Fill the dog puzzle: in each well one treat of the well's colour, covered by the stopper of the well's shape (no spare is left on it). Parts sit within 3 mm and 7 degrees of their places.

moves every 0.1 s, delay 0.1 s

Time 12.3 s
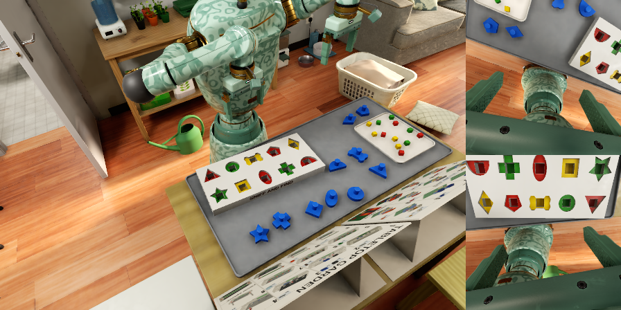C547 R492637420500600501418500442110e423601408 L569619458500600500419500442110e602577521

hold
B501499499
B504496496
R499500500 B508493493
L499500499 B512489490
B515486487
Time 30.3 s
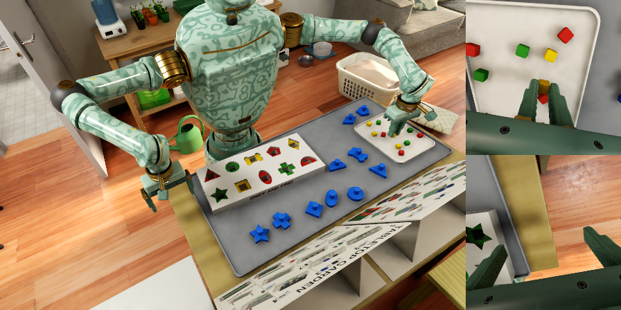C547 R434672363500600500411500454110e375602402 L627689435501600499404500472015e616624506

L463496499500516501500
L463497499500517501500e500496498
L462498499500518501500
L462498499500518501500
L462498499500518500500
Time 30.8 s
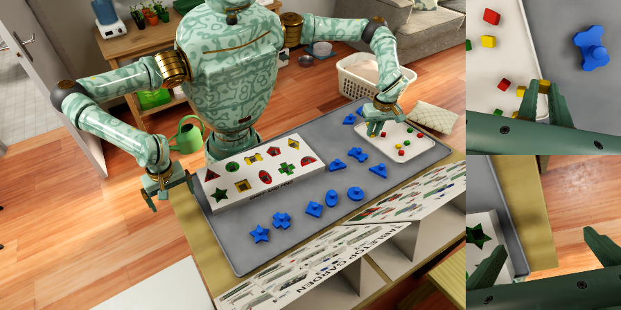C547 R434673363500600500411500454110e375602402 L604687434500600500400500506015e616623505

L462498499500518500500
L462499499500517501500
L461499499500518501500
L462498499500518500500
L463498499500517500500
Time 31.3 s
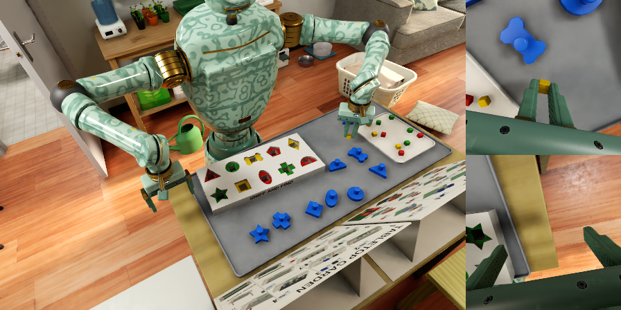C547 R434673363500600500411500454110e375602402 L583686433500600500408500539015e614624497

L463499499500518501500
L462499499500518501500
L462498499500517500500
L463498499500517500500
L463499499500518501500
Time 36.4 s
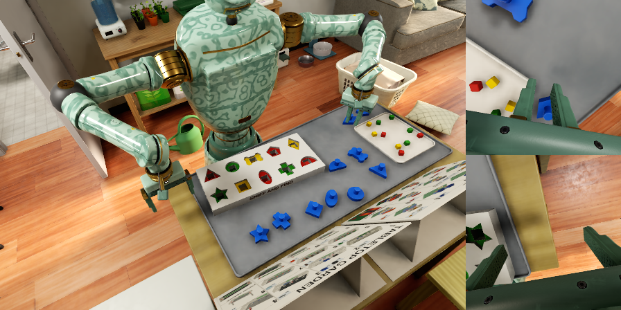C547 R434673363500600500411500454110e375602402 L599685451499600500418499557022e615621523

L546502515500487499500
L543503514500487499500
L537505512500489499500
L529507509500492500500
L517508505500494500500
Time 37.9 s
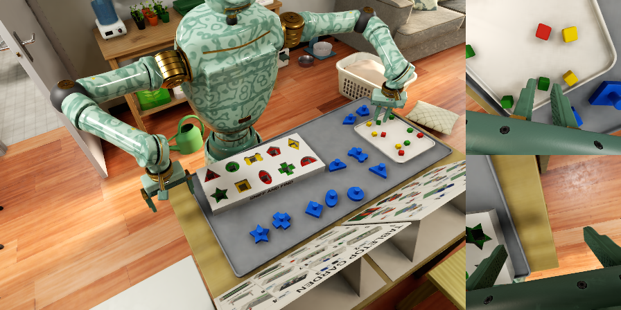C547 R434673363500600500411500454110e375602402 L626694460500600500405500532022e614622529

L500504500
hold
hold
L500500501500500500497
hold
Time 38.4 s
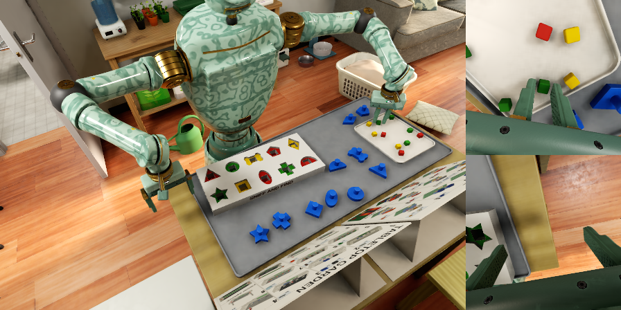C547 R434672363500600500411500454110e375602402 L626695459500600500405500531021e614622529

L500499500500500500497
L499499500
L499500500500500500497
L500500501
hold
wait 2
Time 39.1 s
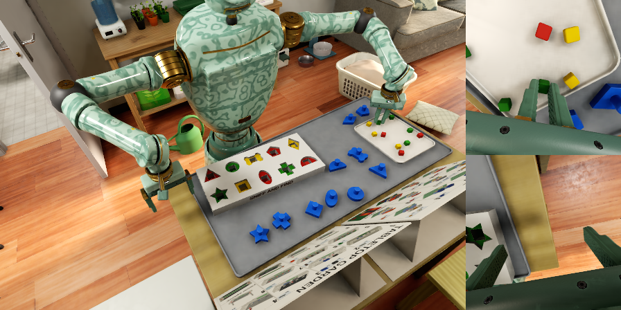C547 R434673363500600500411500454110e375602402 L626695459500600500405500531015e614622529

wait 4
L499491500
L496482498
L482481490500498500500
L467486481500496500500
L458490475500494500500
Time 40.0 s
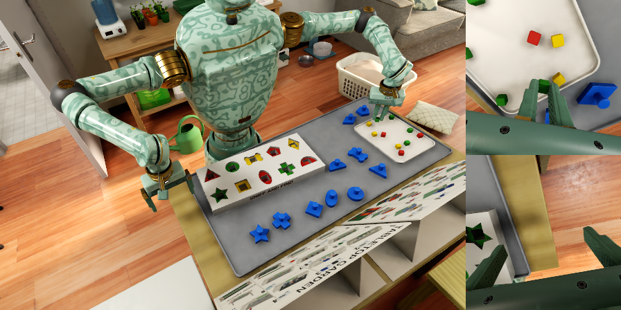C547 R434672363500600500411500454110e375602402 L620689456500600500404500529015e614621529

L454494474500492500500
L453497474500491500500e504500468
L453498474500491501500
L453498473500490501500
L453499474500489501500
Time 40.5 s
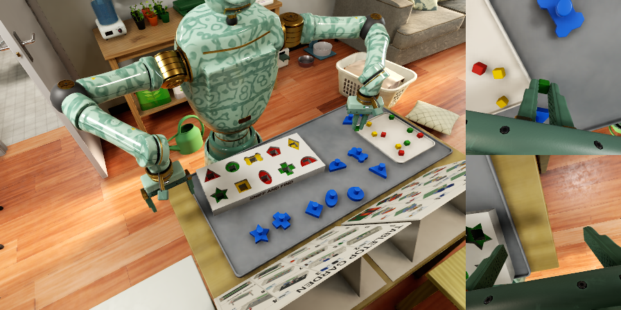C547 R434672363500600500411500454110e375602402 L595686442500600500401500514015e616622513

L454499474500490501500
L454499474500490500500
L453499473499490500500
L454499474499490500500
L454499474500490501500
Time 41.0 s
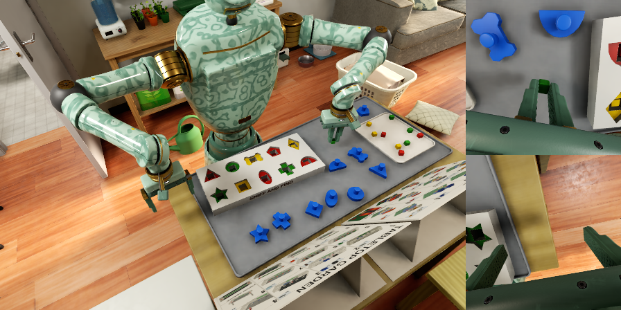C547 R434672363500600500411500454110e375602402 L566686425501600500400501492015e610623482

L453499473500490501500
L454499473499490500500
L453499474499490500500
L454499474500490501500
L457499475500490501500
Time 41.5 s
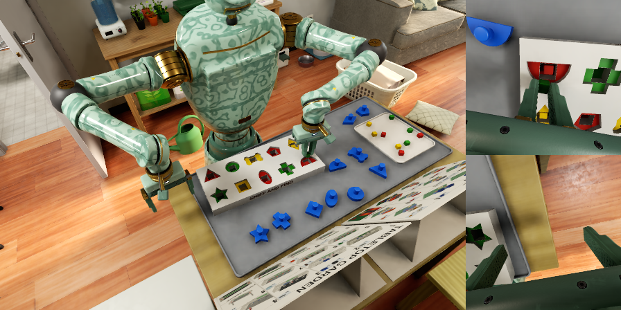C547 R434673363500600500411500454110e375602402 L540686411500600501404501473015e594621457

L463499479499492500500
L471499483499494500500
L481499488499496501500
L489499494499498501500
L495499498
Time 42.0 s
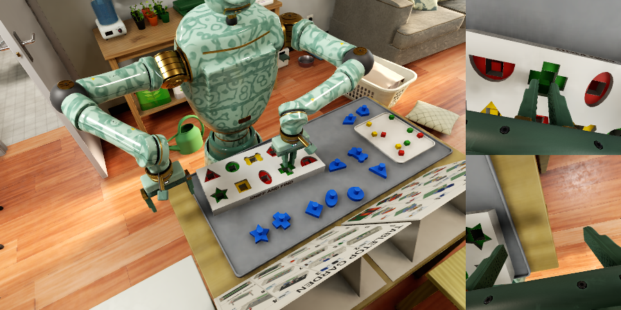C547 R434673363500600500411500454110e375602402 L526686402500600500407500463015e583620447

hold
L500499500
L500499500500499500500
hold
hold
L501504500
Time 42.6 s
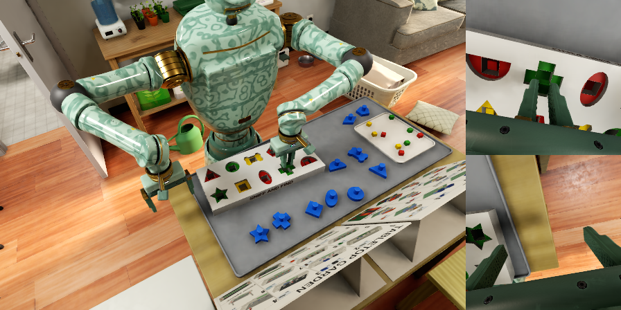C547 R434673363500600500411500454110e375602402 L525685402500600500407500462015e582620446

L501508499
L501510500
L500511501
L500510501
L500507500
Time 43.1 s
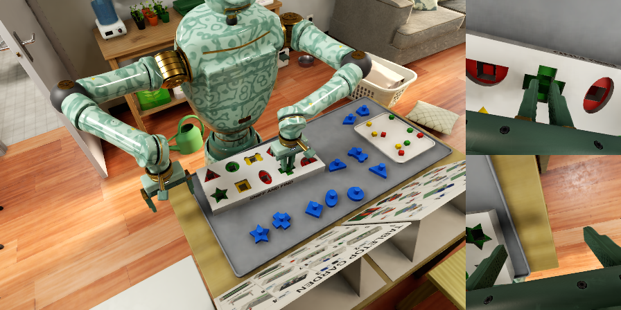C547 R434673363500600500411500454110e375602402 L525690402500600500407500462015e581624447

L500504500
L500502501500500500503
hold
hold
hold
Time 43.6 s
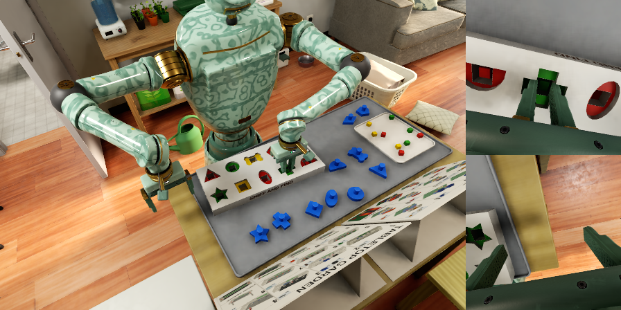C547 R434673363500600500411500454110e375602402 L525692402500600500407500462018e581624447

hold
L500490500
L504482502
L518483508500498500500
L533489514500496500500
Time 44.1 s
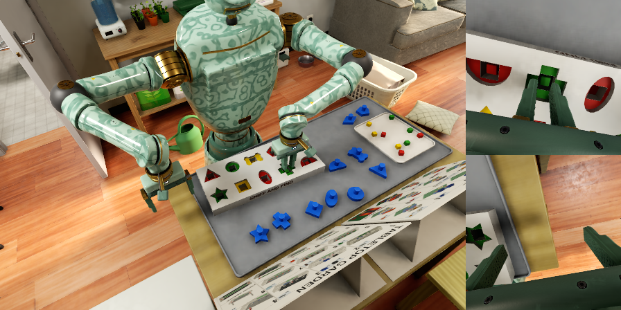C547 R434673363500600500411500454110e375602402 L527687402500600500408500462018e582622447

L542494518500493500500
L546496519500491499504e533498533
L546497519500491499500
L546499520501490500500
L546500520501489500500
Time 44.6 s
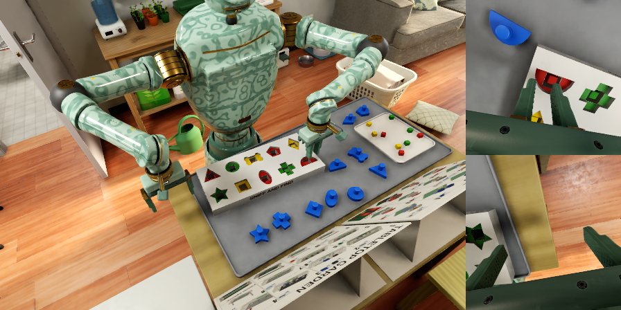C547 R434673363500600500411500454110e375602402 L554685413500600499415500447022e602619467

L547500520500489500500
L546499519500490500500
L546499519501490499500
L546500519501489499500
L546500519500489500500
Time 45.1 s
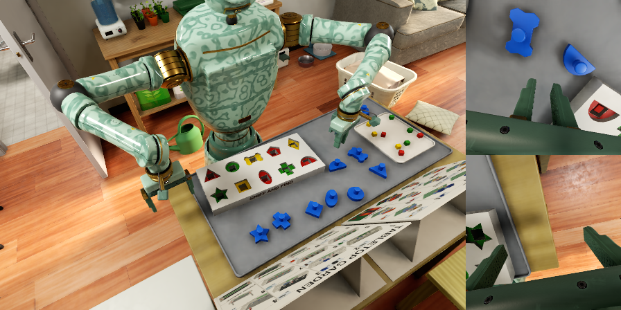C547 R434673363500600500411500454110e375602402 L580685424500600500428500430022e612618488

L545499519500490500500
L546500519500490499500
L547501519500489499500
L545501519500490500500
L544502518500490500500
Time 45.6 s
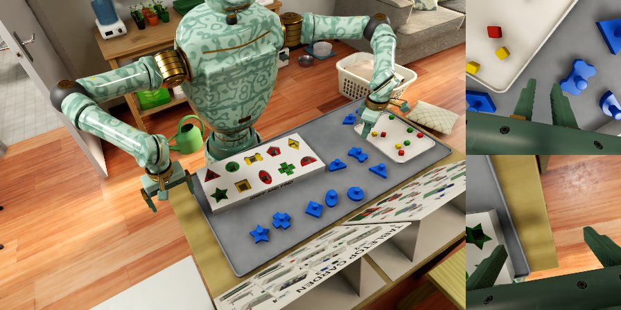C547 R434673363500600500411500454110e375602402 L603685433500600499442499418022e615618503

L543503517500490499500
L536505515500492499500
L527507512500494499500
L516508507500495499500
L506508502
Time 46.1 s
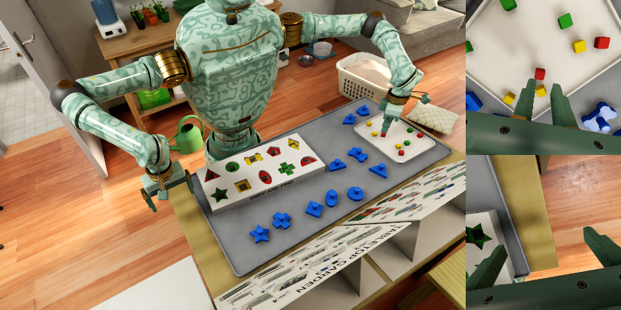C547 R434672363500600500411500454110e375602402 L623688441500600499456499410022e616620512

L501505500500499500500
hold
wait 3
L499499500
hold
hold
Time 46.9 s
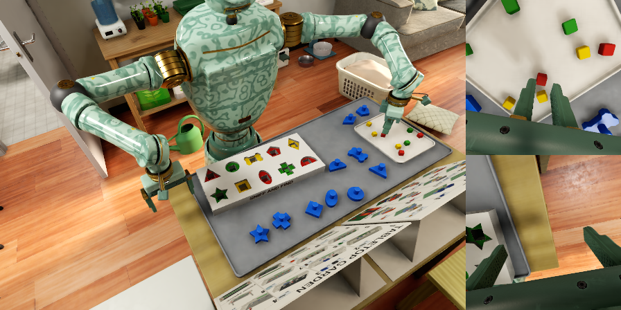C547 R434673363500600500411500454110e375602402 L624690441500600499457499410022e616620512

hold
L501504501501500500500
L501508503
L501509502
L501508501500499500500
L500506501
